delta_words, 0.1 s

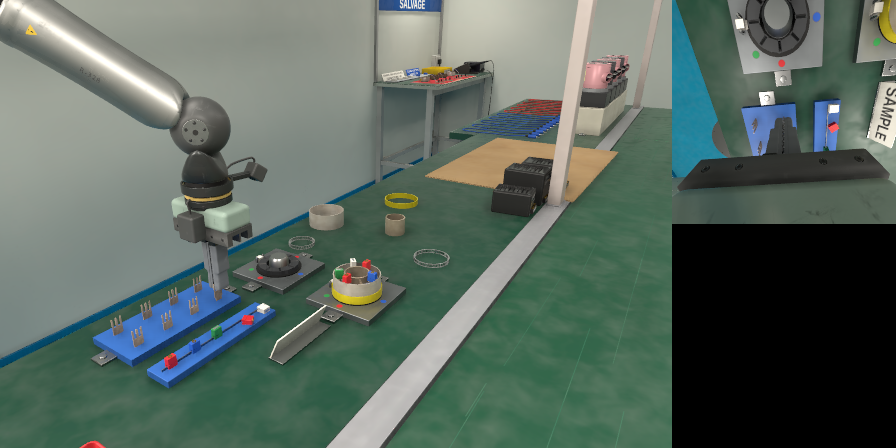R -177 344 642, 0 100 0, 82 0 -58, 1. Base. Camera 386, -1 37 93, 100 1 0

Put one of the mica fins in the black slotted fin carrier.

R right 3 up 22 away 4 close 1 B500500500
